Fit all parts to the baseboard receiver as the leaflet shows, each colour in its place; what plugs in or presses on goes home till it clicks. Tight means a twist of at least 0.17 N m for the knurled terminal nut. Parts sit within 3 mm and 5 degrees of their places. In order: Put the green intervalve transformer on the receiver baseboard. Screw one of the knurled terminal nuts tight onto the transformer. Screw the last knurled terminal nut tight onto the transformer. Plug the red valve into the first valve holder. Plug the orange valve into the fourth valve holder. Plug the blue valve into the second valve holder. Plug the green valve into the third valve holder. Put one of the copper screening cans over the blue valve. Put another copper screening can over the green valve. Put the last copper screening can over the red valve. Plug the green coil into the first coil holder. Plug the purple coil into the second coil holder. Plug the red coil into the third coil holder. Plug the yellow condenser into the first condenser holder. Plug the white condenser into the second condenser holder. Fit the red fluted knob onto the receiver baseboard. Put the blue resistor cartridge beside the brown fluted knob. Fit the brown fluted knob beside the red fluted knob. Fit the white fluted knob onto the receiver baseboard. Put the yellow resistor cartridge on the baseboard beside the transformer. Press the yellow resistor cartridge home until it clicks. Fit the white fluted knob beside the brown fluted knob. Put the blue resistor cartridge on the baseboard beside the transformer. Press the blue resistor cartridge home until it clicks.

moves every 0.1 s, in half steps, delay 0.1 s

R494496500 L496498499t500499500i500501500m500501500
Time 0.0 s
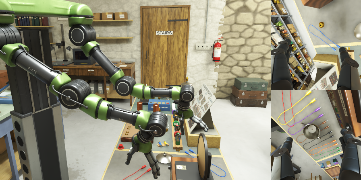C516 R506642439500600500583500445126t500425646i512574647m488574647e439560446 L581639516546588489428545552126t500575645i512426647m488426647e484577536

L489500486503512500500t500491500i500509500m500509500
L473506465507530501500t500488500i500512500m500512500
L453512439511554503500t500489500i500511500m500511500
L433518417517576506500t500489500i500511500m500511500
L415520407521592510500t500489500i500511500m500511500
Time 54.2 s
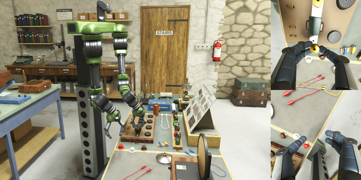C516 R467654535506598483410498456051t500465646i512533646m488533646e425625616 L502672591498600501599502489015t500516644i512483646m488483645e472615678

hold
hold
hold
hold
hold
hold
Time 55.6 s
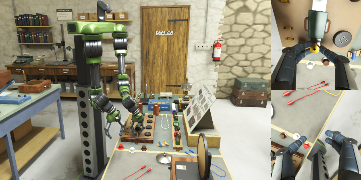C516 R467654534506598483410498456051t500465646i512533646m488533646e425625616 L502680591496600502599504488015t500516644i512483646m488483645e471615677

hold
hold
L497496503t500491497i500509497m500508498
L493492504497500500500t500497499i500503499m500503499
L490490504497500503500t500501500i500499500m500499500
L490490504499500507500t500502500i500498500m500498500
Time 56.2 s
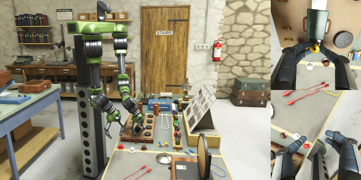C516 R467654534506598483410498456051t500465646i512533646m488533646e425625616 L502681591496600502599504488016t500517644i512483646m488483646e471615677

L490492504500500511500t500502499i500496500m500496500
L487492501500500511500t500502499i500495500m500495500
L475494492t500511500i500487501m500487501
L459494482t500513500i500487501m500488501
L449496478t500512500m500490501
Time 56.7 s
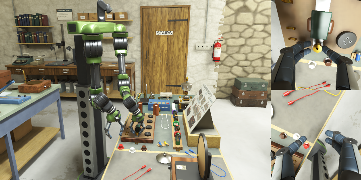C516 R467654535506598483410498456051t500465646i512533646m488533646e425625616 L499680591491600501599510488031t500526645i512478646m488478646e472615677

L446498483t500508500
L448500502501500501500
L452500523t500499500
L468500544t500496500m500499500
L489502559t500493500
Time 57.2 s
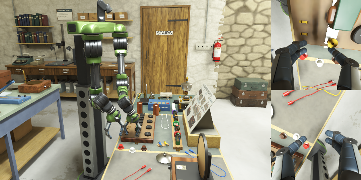C516 R467654534506598483410498456051t500465646i512533646m488533646e425625616 L490680588490600501599510487057t500542645i512468647m488468647e469614676

L517502562t500494500
L538502549t500499501
L550502521
L549502496
L537500474t500503501
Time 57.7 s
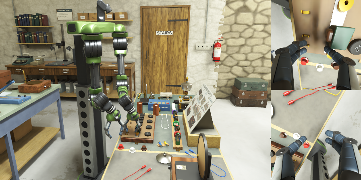C516 R467654535506598483410498456051t500465646i512533646m488533646e425625616 L490680597490599501599510487047t500531645i512468647m488467647e469618684

L522498463t500503501
L503496458
L487498459
L470498468t500498499
L460498480t500496499
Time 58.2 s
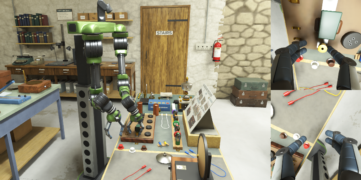C516 R468654534506598483410498456051t500465646i512533646m488533646e425625616 L496680590490599502599511488054t500538647i512468647m488467647e471615677

L452498503t500495499
L452500523t500494499
L465500544t500494499
L488500558t500495499
L516500555t500497500
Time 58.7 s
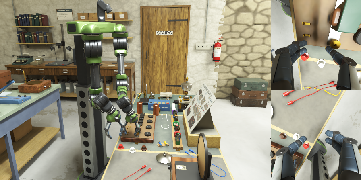C516 R467654534506598483410498456051t500465646i512533646m488533646e425625616 L488680589490599501599510487051t500535646i512468647m488467647e468615677

L536502541
L545502517t500501500
L545500494t500503500
L535500476t500506501
L522498463t500507501
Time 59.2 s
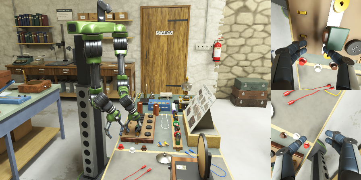C516 R467654535506598483410498456051t500465646i512533646m488533646e425625616 L493680597489599502599511488043t500528644i512468647m488467647e469618683

L505496455t500508501
L487498453t500504501
L469498463
L456498479t500498500
L452498503t500496500
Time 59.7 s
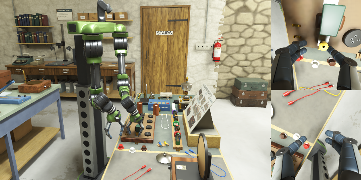C516 R468654534506598483410498456051t500465646i512533646m488533646e425625616 L495680589490599502599511488054t500539646i512468647m488467647e471614675

L455498523t500495499
L468500544t500494499
L488500558t500495499
L514500556t500497500
L537502542
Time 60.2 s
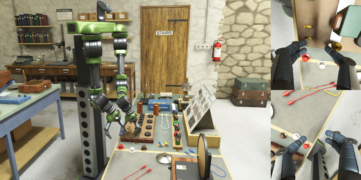C516 R467654534506598483410498456051t500465646i512533646m488533646e425625616 L487680591490599501599510487048t500533645i512468647m488467647e468616680

L548502517t500502501
L548500494
L535500476t500505501
L522498466t500506501
L510496467t500506500
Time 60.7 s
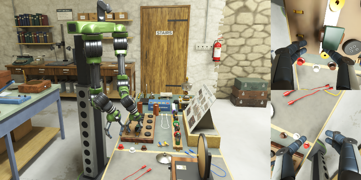C516 R468654535506598483410498456051t500465646i512533646m488533646e425625616 L495681596489599502599511488045t500530645i512468647m488467647e470617682

Lt500503500
hold
Lt500499500
Lt500498500
Lt500497500
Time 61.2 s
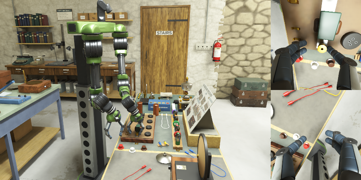C516 R467654534506598483410498456051t500465646i512533646m488533646e425625616 L497680592490599502599511488053t500538646i512468647m488467647e471615678

L496500496t500496499
L489500483t500495499
L477498475t500495499
L465498476t500494499
L453498490
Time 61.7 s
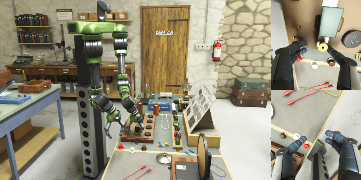C516 R468654535506598483410498456051t500465646i512533646m488533646e425625616 L496680590490599502599510488053t500538646i512468647m488467647e471614676

L449498512t500493499
L458498534t500492499
L475500554
L502500558t500497500
L526500548t500500501
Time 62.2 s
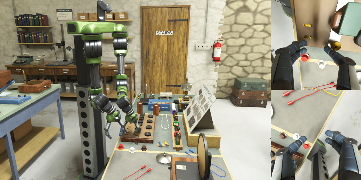C516 R467654534506598483410498456051t500465646i512533646m488533646e425625616 L488680591490599501599510487045t500530644i512468647m488467647e468616679

L541500524t500503501
L545500503t500504501
L540500483t500505501
L528498469t500507501
L513496459t500507501
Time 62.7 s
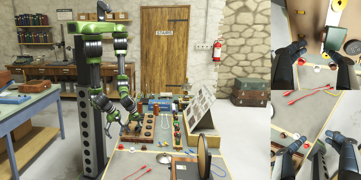C516 R467654535506598483410498456051t500465646i512533646m488533646e425625616 L494681597489599502599511488045t500530645i512468647m488467647e470617683

L497496452t500505500
L479498459
L463498472t500498499
L455498492
L451498513t500495500
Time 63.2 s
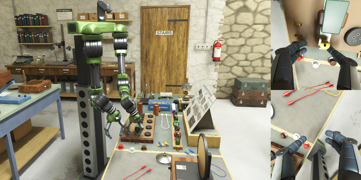C516 R468654534506598483410498456051t500465646i512533646m488533646e425625616 L495681589490599502599511488054t500539646i512468647m488467647e470614675

L461500534t500494500
L476500552t500493500
L503502559t500495499
L527502552
L543502531
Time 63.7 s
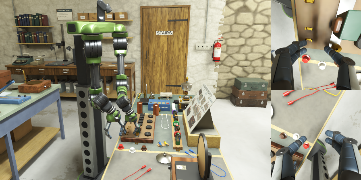C516 R467654534506598483410498456051t500465646i512533646m488533646e425625616 L487680593490599501599510487046t500531645i512468647m488467647e468617681

L548500505t500503501
L540500483t500504501
L530498467t500506501
L517498466t500506501
L506496472
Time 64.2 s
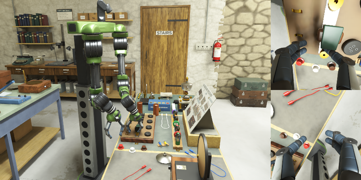C516 R468654535506598483410498456051t500465646i512533646m488533646e425625616 L496681596490599502599511488048t500532645i512468647m488467647e470617681

hold
hold
Lt500498500
Lt500497500
L497498500t500496500
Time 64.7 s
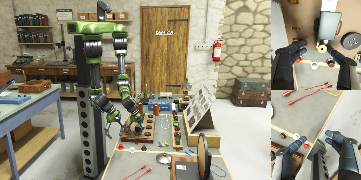C516 R467654534506598483410498456051t500465646i512533646m488533646e425625616 L497681592490599502599510488053t500538646i512468647m488467647e471615678

L491498489
L484498479t500495499
L470498476
L459498482t500493499
L449498500
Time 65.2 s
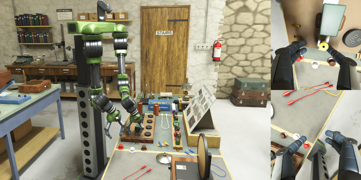C516 R468654534506598483410498456051t500465646i512533646m488533646e425625616 L495681589490599502599510488053t500538646i512468647m488467647e471614675

L451500521t500491499
L465500544
L489500557
L516500552
L534500537t500503500
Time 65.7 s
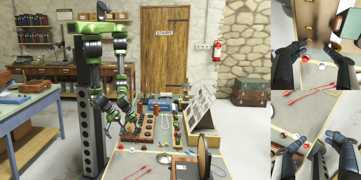C516 R467654534506598483410498456051t500465646i512533646m488533646e425625616 L487680591490599501599510487045t500530645i512468647m488467647e468616680

L544500513t500504501
L544500493t500505501
L535498476t500507501
L524498465t500507501
L511496466
